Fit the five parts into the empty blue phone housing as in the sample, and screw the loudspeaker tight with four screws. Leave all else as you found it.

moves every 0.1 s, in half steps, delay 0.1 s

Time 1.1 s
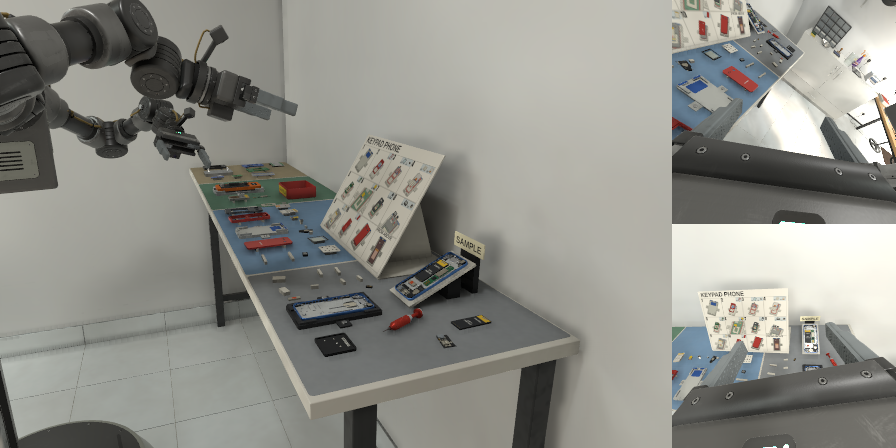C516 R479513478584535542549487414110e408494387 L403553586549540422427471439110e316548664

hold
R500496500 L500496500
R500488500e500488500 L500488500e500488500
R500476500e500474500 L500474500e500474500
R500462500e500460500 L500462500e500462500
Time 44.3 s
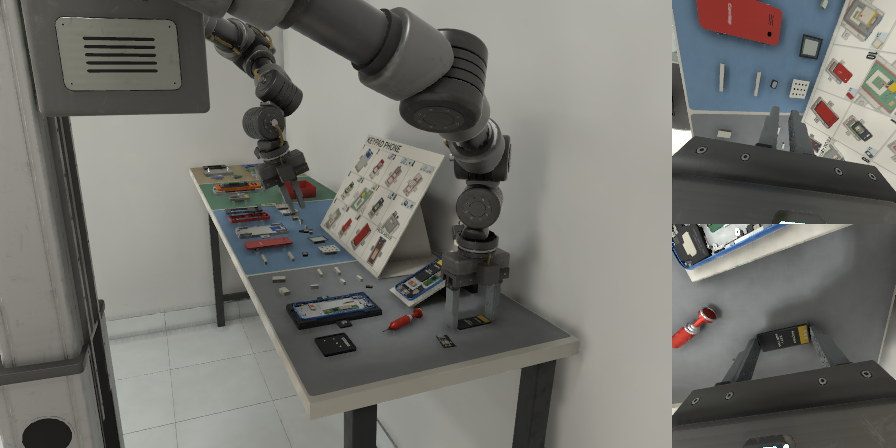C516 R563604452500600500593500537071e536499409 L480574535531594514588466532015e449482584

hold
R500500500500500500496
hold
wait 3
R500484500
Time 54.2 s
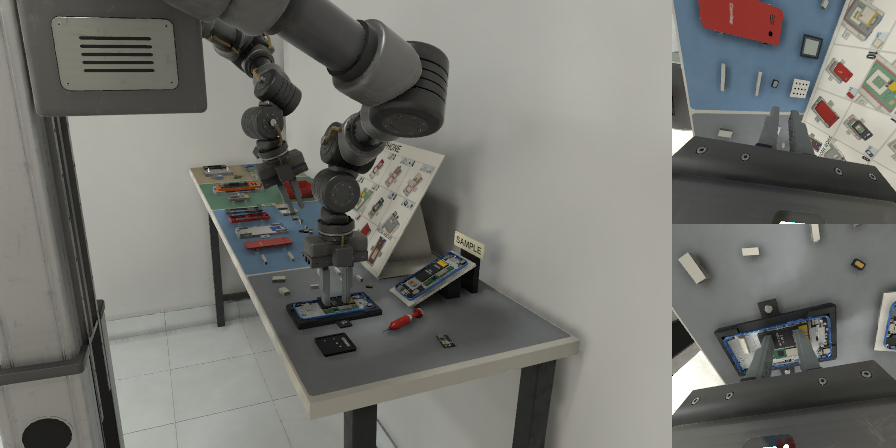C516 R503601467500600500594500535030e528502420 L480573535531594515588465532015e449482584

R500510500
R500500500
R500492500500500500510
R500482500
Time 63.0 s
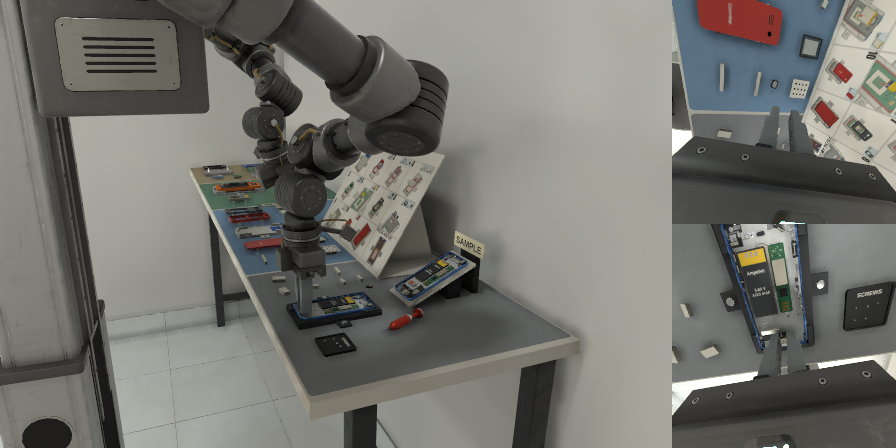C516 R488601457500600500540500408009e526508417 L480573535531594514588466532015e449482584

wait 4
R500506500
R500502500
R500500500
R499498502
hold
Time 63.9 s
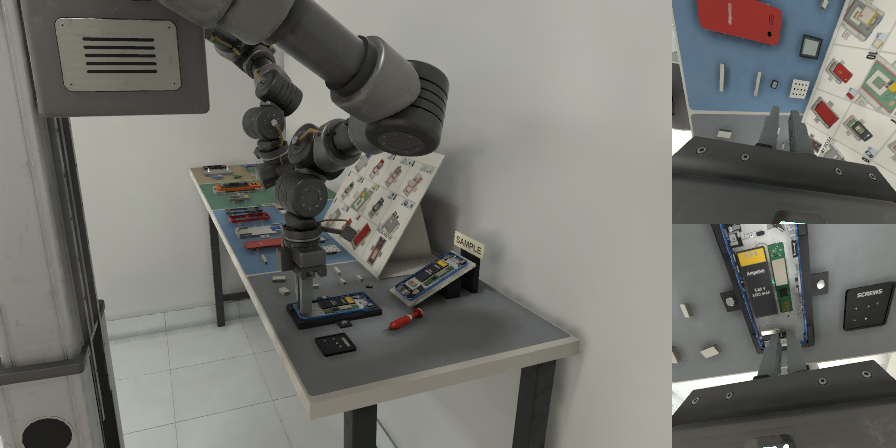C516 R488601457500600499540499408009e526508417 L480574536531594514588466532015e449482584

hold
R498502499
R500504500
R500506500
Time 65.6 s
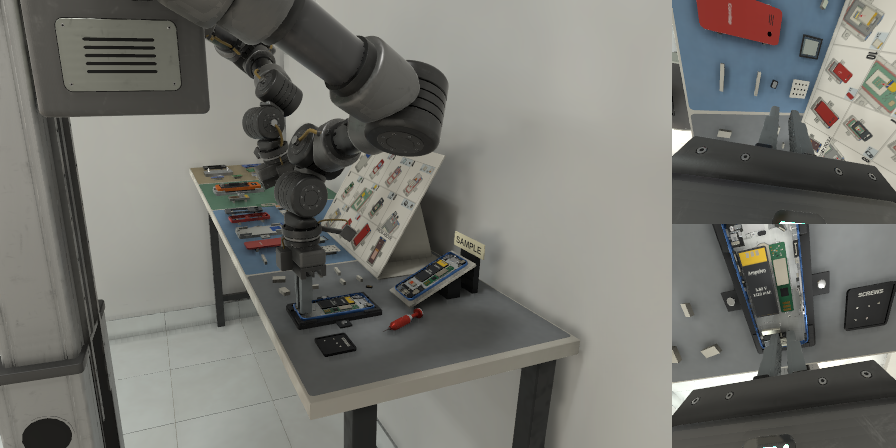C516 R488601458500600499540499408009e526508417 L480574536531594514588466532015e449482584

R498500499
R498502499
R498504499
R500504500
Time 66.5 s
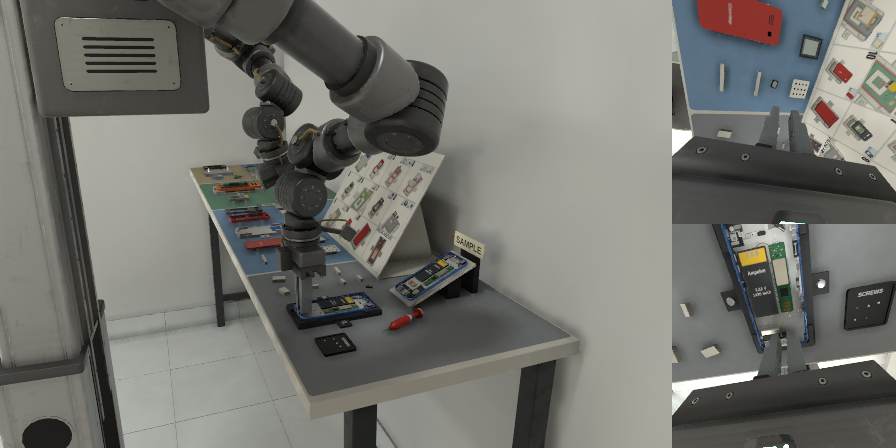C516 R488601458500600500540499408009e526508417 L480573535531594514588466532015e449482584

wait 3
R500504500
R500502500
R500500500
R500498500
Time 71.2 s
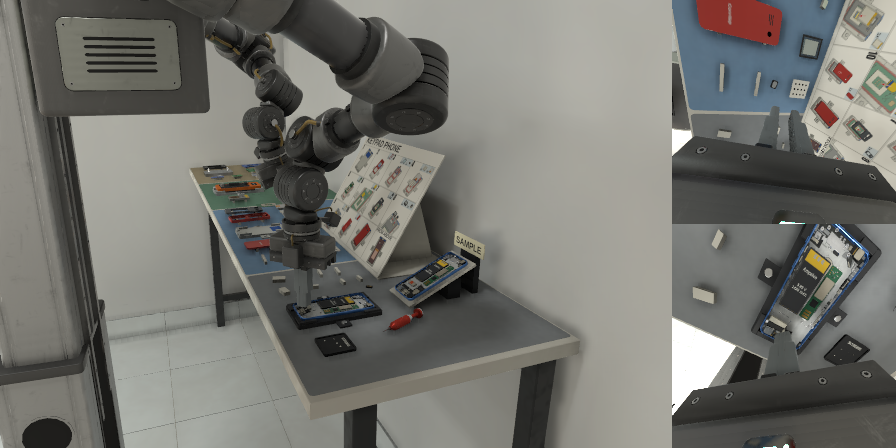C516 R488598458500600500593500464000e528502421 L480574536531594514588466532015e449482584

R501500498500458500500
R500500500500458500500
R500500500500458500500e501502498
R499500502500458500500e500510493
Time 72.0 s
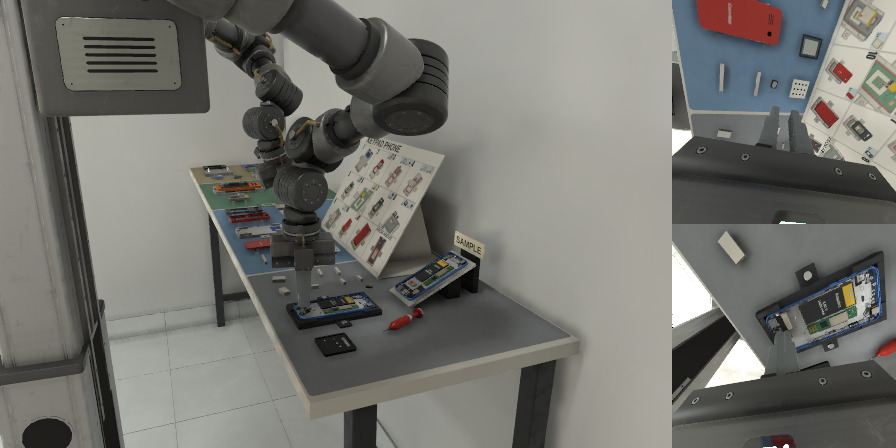C516 R488598458500600500598500522000e528501421 L480573535531594514588466532015e449482584

R499502502500470500500e497518489
R500506500500482500500
R501508498
R500510500
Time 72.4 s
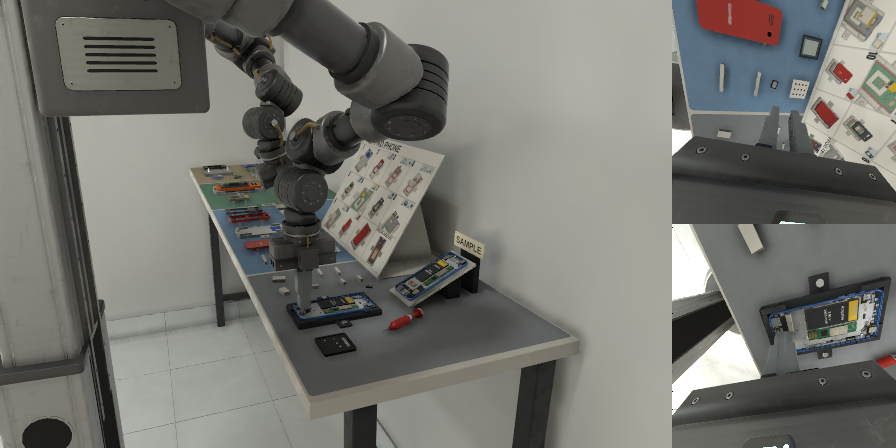C516 R488599458500600500593500536000e527503420 L480574535531594514588466532015e449482584

R498510499
R500508500
hold
hold
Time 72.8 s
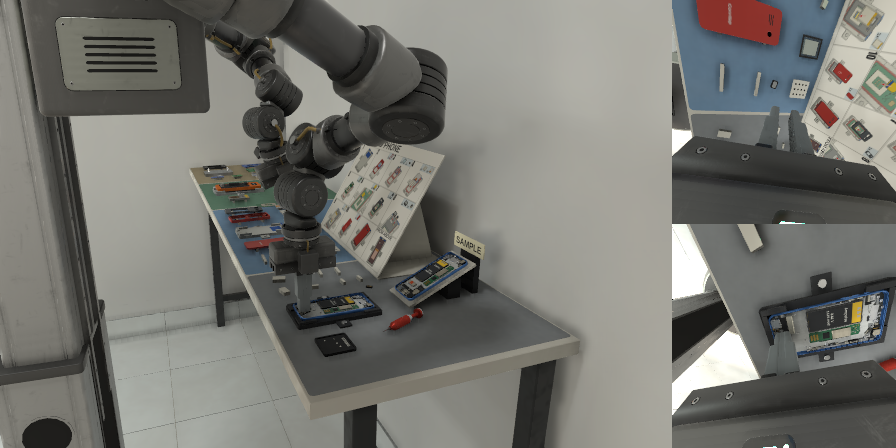C516 R488600458500600500594500535000e527504420 L480574536531594514588466532015e449482584

R504500498
R506502499
R506502499
hold
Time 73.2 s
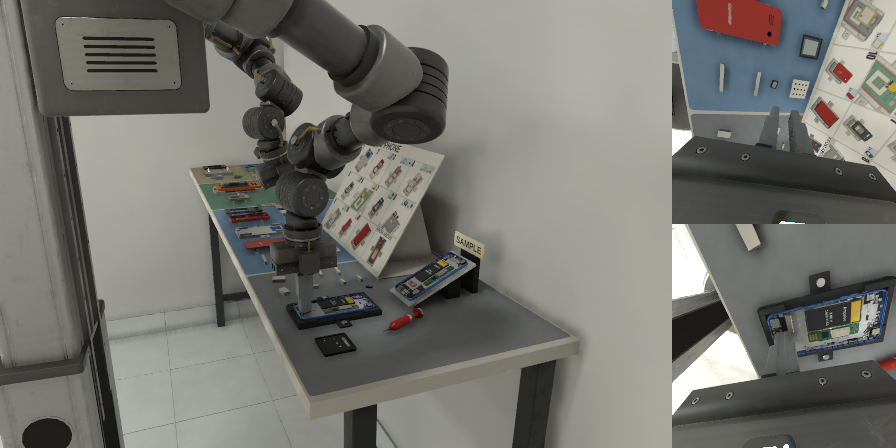C516 R488600458500600500594500535000e527504419 L480574535531594514588466532015e449482584

R503500499
R503498499
R503492499500500500540
R500482500
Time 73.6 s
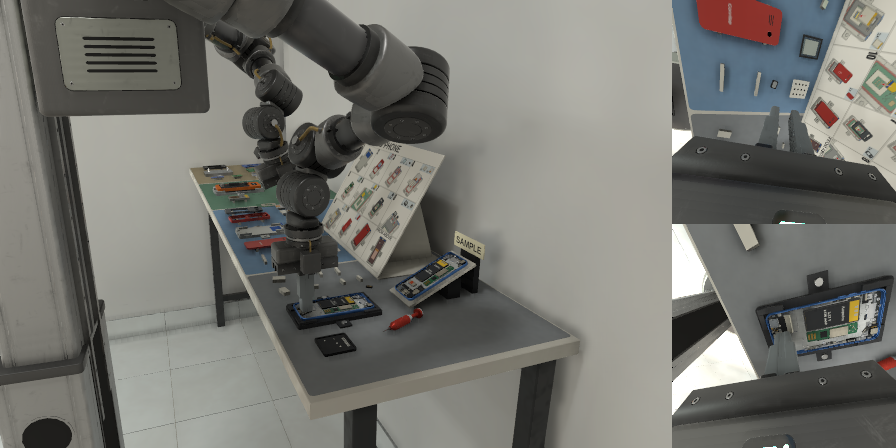C516 R489600457500600500594500535000e528503419 L480574536531594514588466532015e449482584

R498476499
R498482499
R500492500
hold
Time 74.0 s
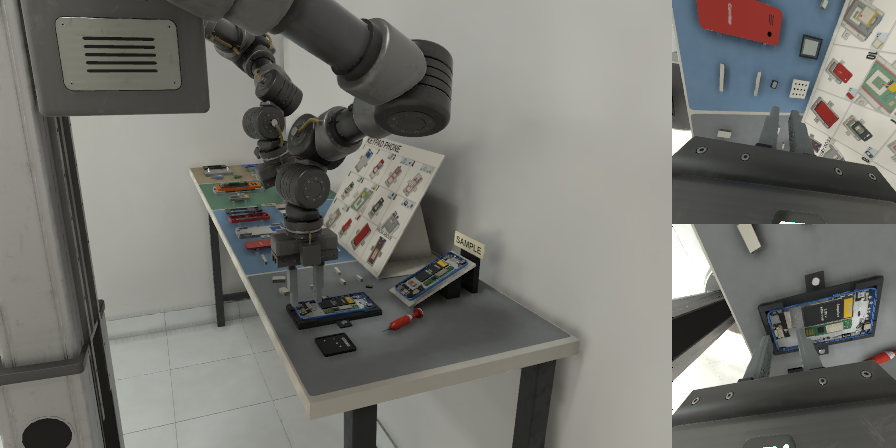C516 R489597457500600500594500535040e529501420 L480574535531594514588466532015e449482584

hold
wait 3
R497510501500500500460
R496518500
R496520500
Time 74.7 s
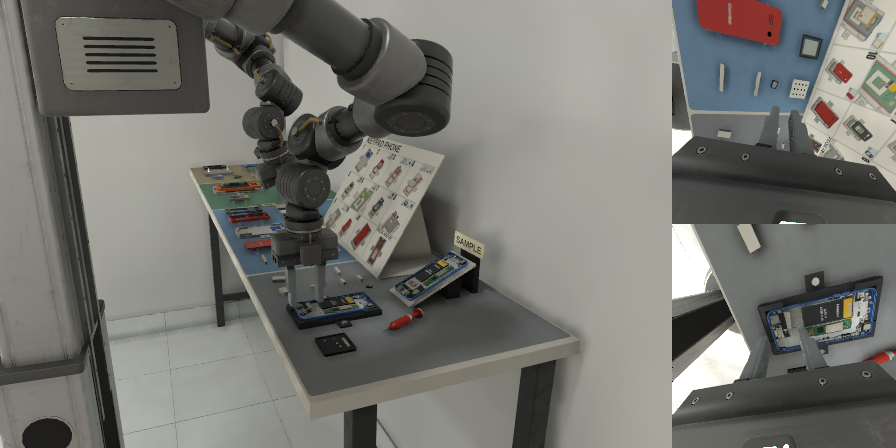C516 R489598458500600500594500535036e528503420 L480574535531594514588466532015e449482584

R498512499
R500506500
hold
R500506500
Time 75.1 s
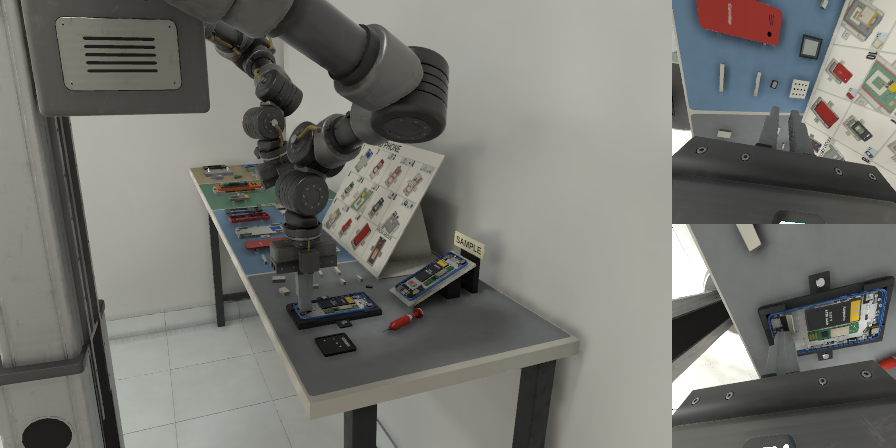C516 R488600458500600500594500535000e527504419 L480574535531594514588466532015e449482584

R500510500
hold
hold
R501508498500502500500
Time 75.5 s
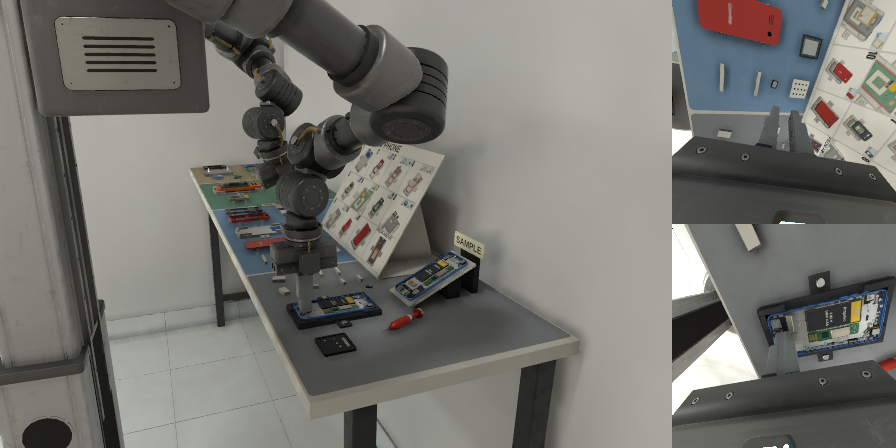C516 R488600458500600500594500535000e527504419 L480573535531594514588466532015e449482584

R503508499500504500500
R504508498500506500500
R504508498500506500500
hold
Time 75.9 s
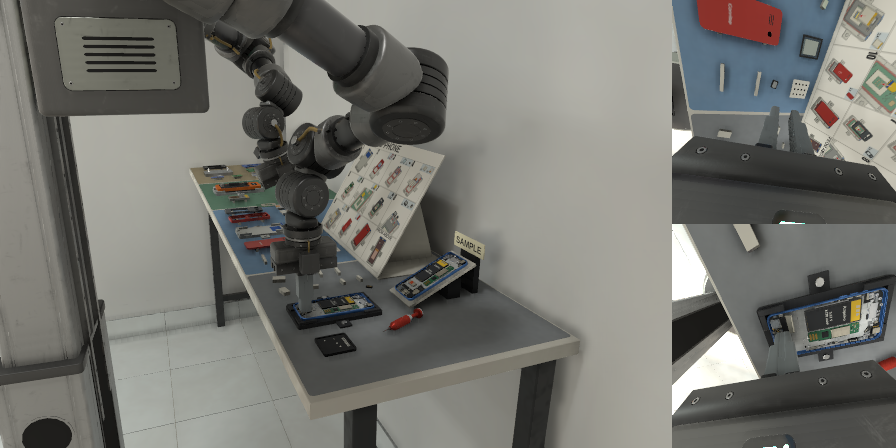C516 R488600458500600500594500533000e527504419 L480574535531594514588466532015e449482584

hold
R504504498
R504498498500502500540
R506488499
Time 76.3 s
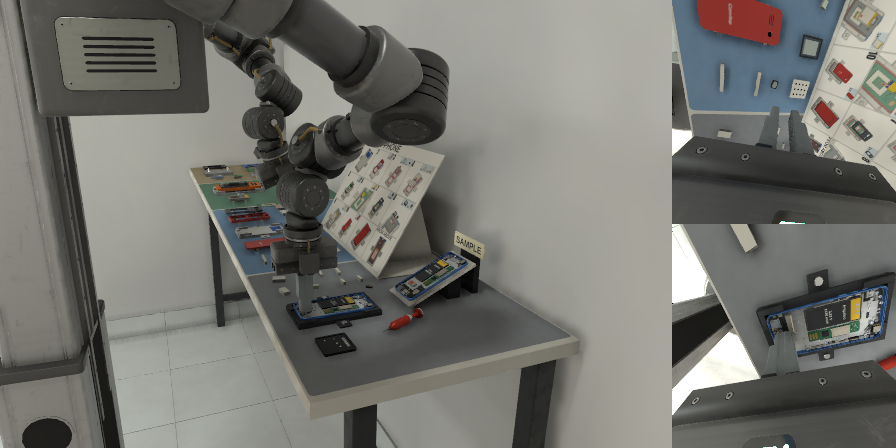C516 R488600457500600500595500532000e528504419 L480574536531594514588466532015e449482584

R503478499
R501482498
R498492499
hold
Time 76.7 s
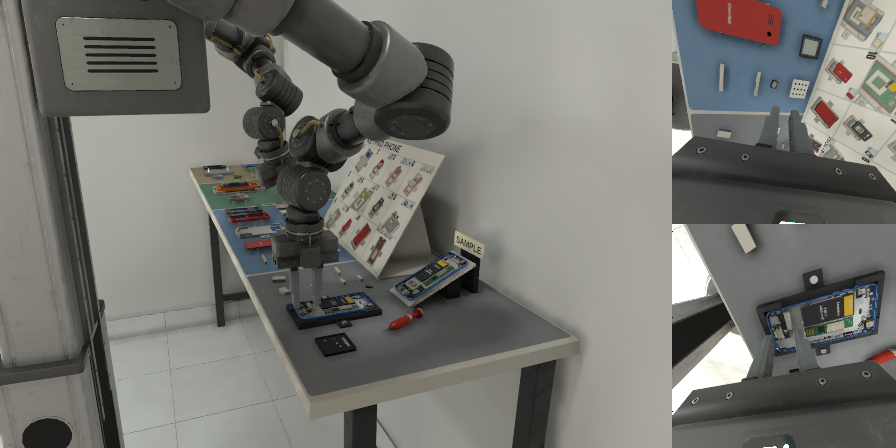C516 R489597457500600500595500531040e529502419 L480573535531594514588466532015e449482584

hold
hold
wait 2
R498506499500494500460
R496512500500490500500
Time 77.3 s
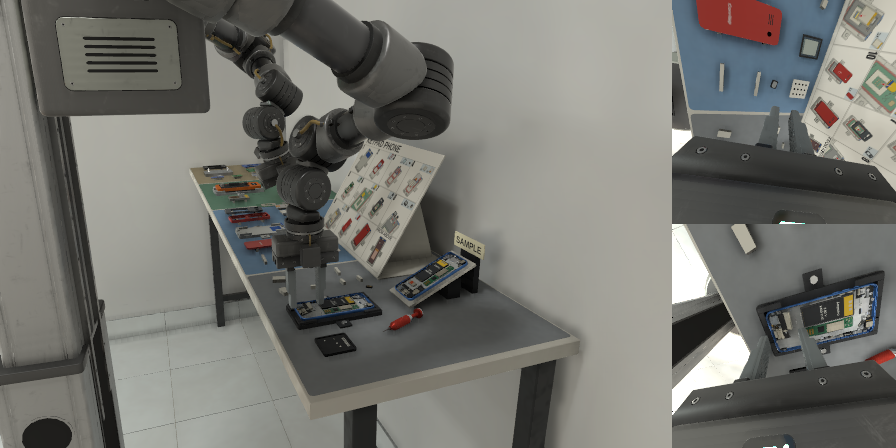C516 R489597457500600500595500532040e528502419 L480574535531594514588466532015e449482584

R496514500
R497512501
hold
hold
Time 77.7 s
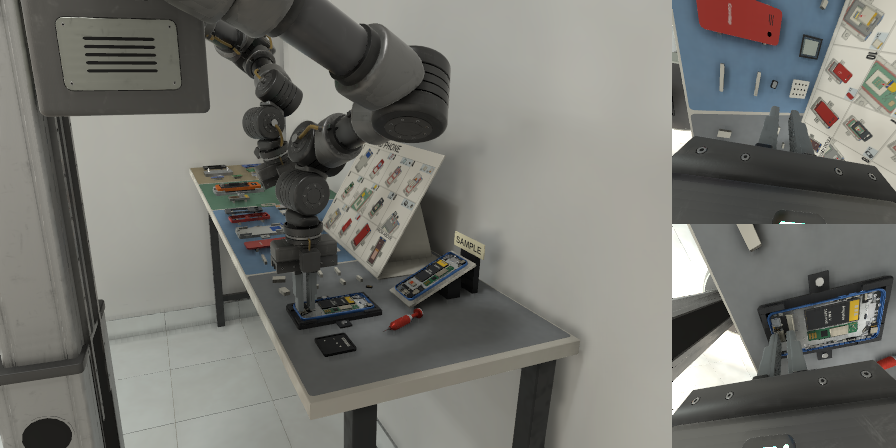C516 R488600457500600500593500536000e527504419 L480574536531594514588466532015e449482584

R500504500
R500508500
R501508498
hold
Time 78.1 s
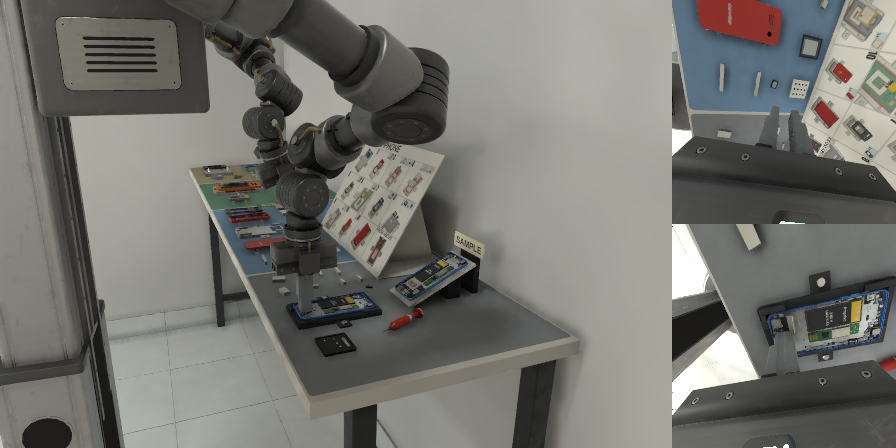C516 R488600457500600500593500536000e527504419 L480573535531594514588466532015e449482584

R502508501500502500500
R502508501500504500500
R502508504500506500500
R502508504500506500500
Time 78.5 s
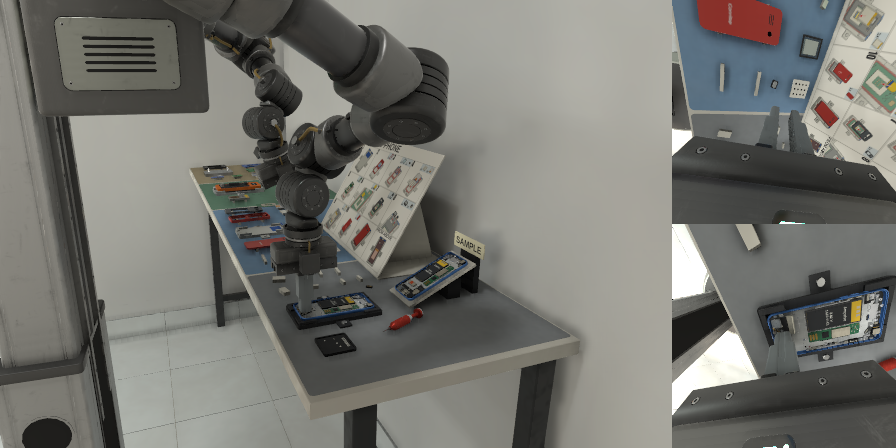C516 R488600457500600500594500534000e527504419 L480573535531594514588466532015e449482584

hold
R502506504
R502504504
R502498504501502498540
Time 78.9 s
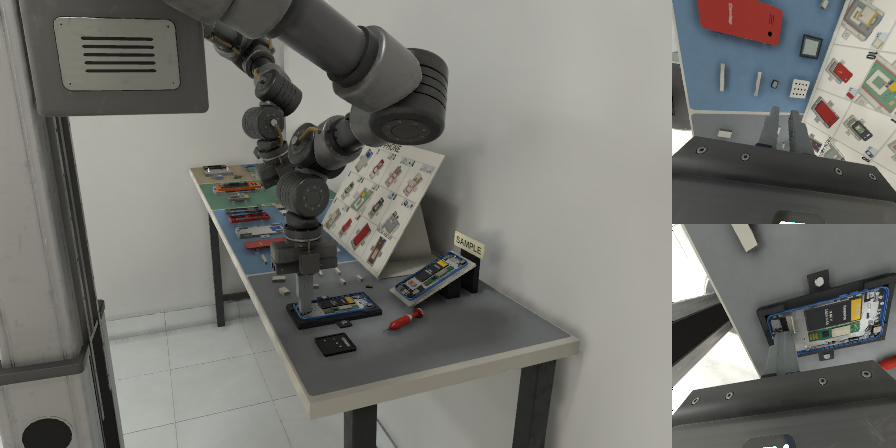C516 R488600458500600500595501533000e527504419 L480573535531594515588466532015e449482584

R503488502
R502478501
R500482500
R498492499
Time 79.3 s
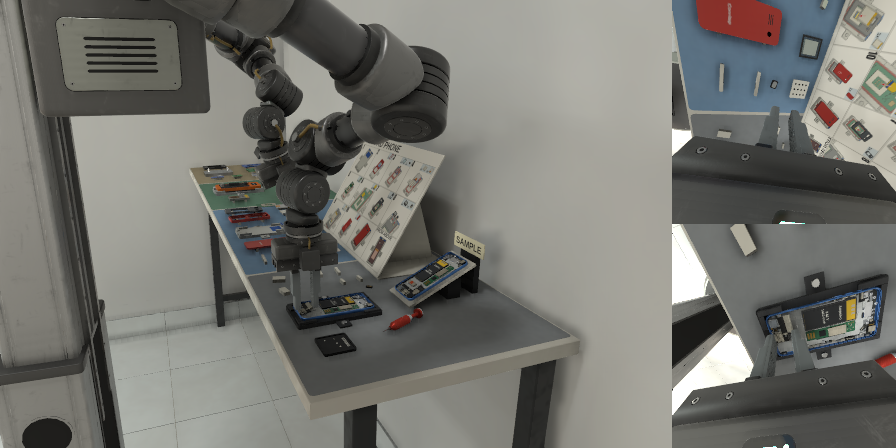C516 R489598458500600500595500532036e528502420 L480574536531594514588466532015e449482584

hold
hold
hold
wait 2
R497506498500496500460
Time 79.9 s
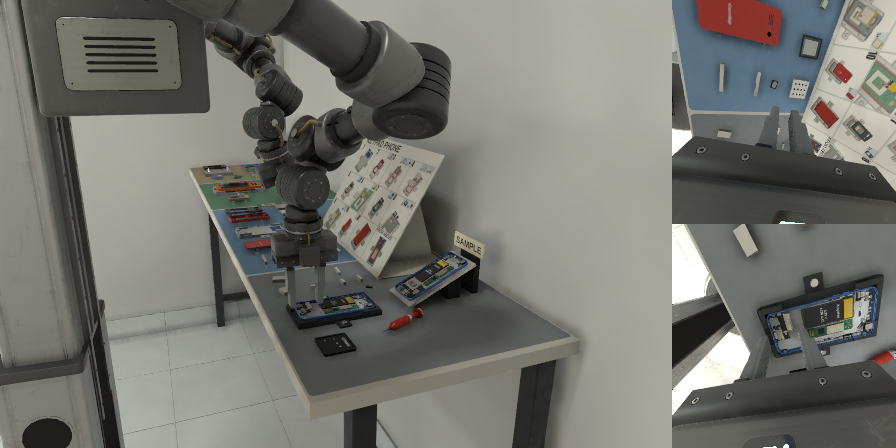C516 R489597458500600500595500532040e528502420 L480574536531594514588466532015e449482584

R495510497499492502500
R497512498
R498510499
hold
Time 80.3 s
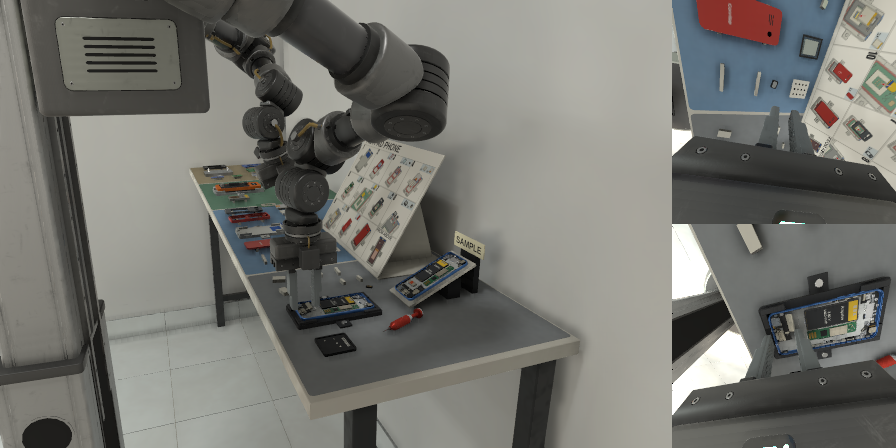C516 R488599458500600500594501535016e527504420 L480574536531594514588466532015e449482584

R501504498
R501506498
R501508498
R500506500
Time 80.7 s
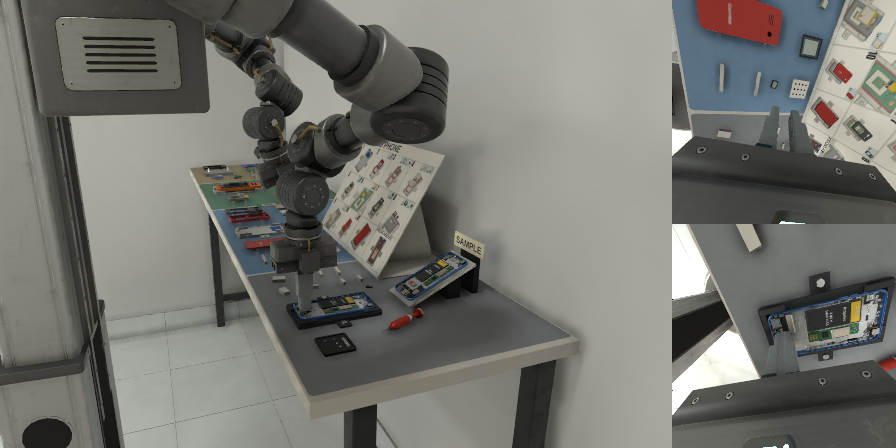C516 R488600458500600500594501535000e527504419 L480574535531594514588466532015e449482584

hold
R498504499
R497504498
R495506497500502500500
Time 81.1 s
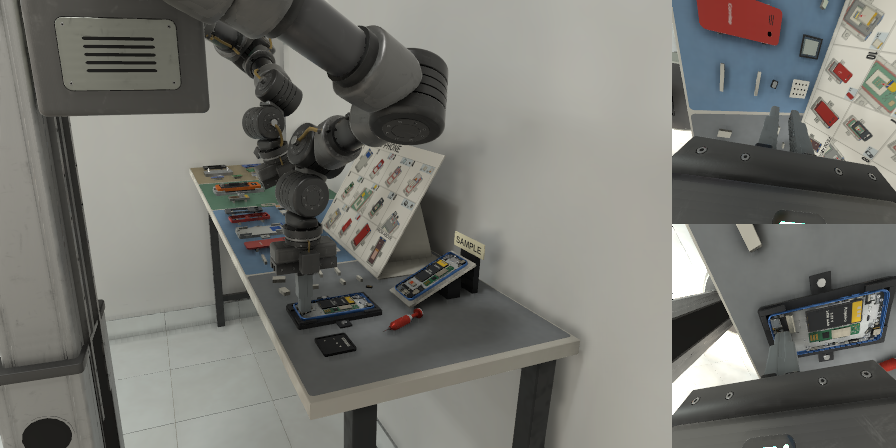C516 R488600458500600500594500535000e527504419 L480574535531594514588466532015e449482584

hold
hold
R498502499
R498498499
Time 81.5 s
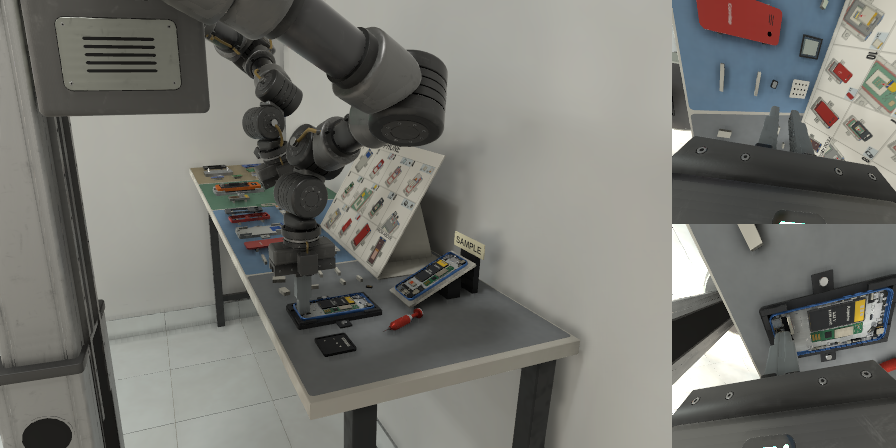C516 R487601457500600500594500534000e527505419 L480574535531594514588466532015e449482584

R498494499500500500540
R500482500
R500476500
R500480500
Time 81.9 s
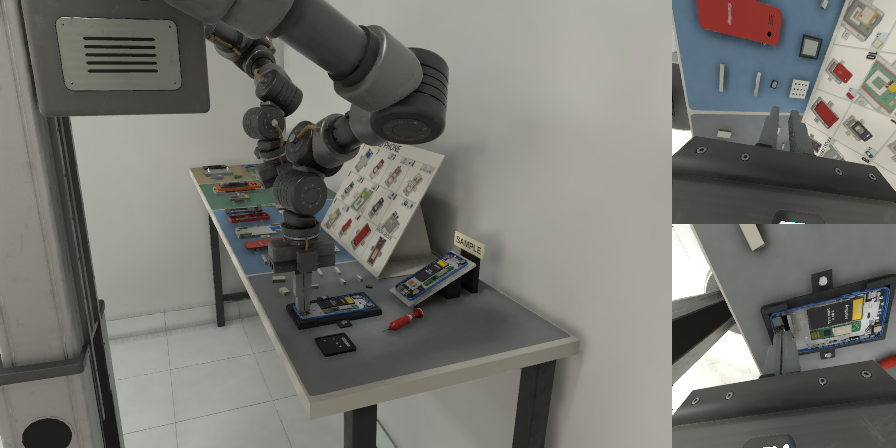C516 R487598457500600500594500534015e528503420 L480574536531594514588466532015e449482584

hold
hold
hold
hold
hold
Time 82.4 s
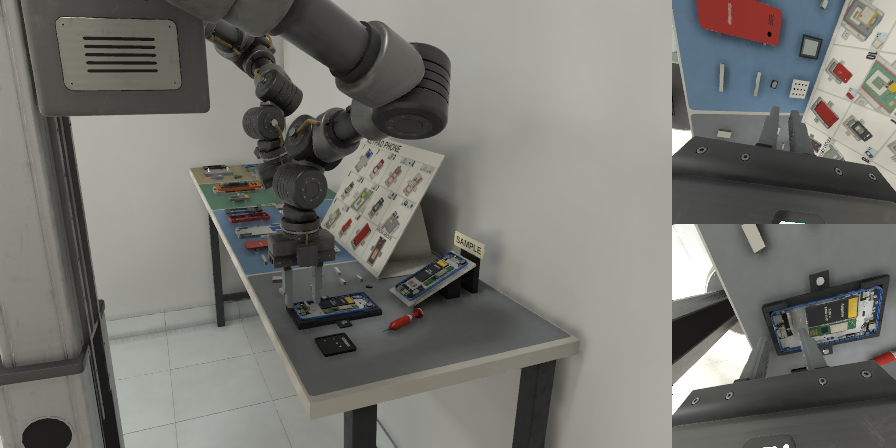C516 R487597457500600500594500534040e528502420 L480574535531594514588466532015e449482584

hold
R502502508500498500497
R504504517
R505502515
R502502508500498500497
R504504512
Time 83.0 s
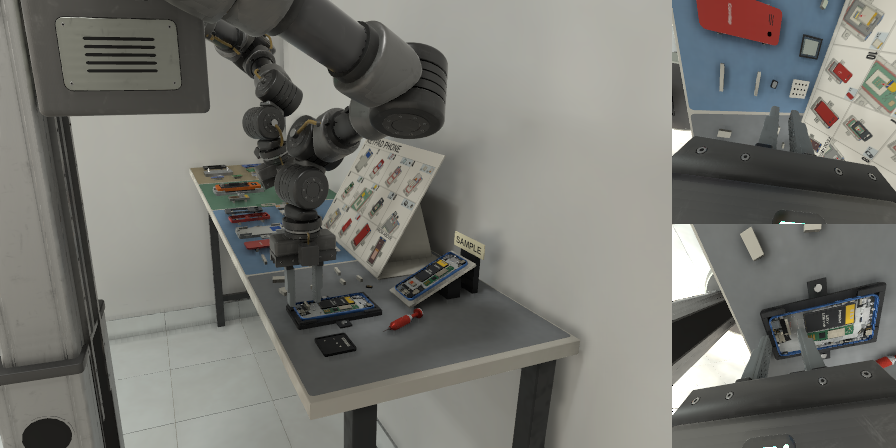C516 R488598460500600499594501535034e527502421 L480574536531594514588466532015e449482584

R506510518501496498497
R505514515
R500516507500498500497
R499510502
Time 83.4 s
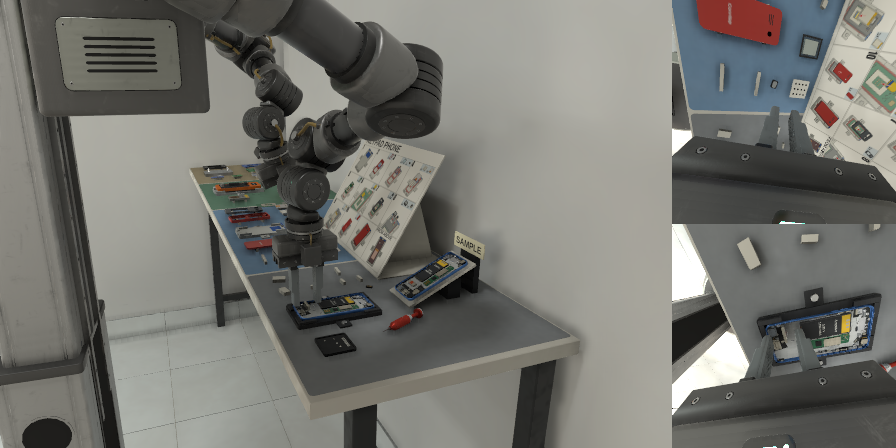C516 R489600462500600500593500537028e525503423 L480574535531594514588466532015e449482584

R500504500500500500497
hold
R503502499500500500497
hold
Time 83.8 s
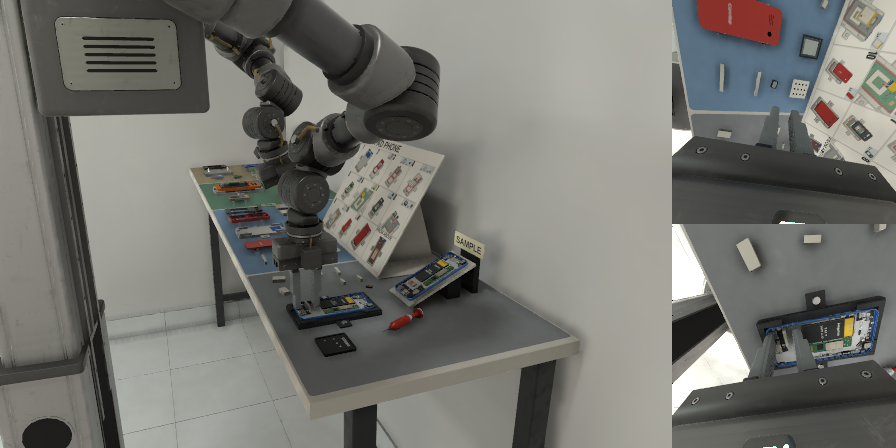C516 R488600462500600500593500538023e525503423 L480573535531594514588466532015e449482584

R503500499501500498497
hold
R500500500500500500497
hold
